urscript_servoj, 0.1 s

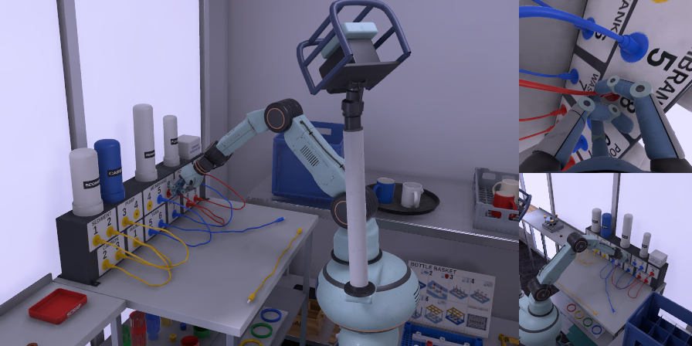R joints 14 34 88 67 18 -70, 701 -112 143, 71 10 -70, 71 -10 70, 24, tips 0 28 100, 11 -14 133, -8 -13 133. Torso joints 286. Base. Camera -283 1545 889, 33 -88 -33, -93 -36 2
servoj([0.2482, 0.6004, 1.5351, 1.1724, 0.3173, -1.2131])
rq_move(211)
set_thumb([0.000, 0.028, 0.100])
set_index([0.011, -0.014, 0.133])
set_middle([-0.008, -0.013, 0.133])
set_torso([0.286])
set_base([0.000, 0.000, 0.0000])

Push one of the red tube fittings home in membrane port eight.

servoj([0.2437, 0.6277, 1.4921, 1.1526, 0.3151, -1.1871])
rq_move(237)
set_index([-0.004, -0.001, 0.133])
set_middle([0.001, -0.004, 0.133])
set_base([0.000, 0.000, 0.0002])
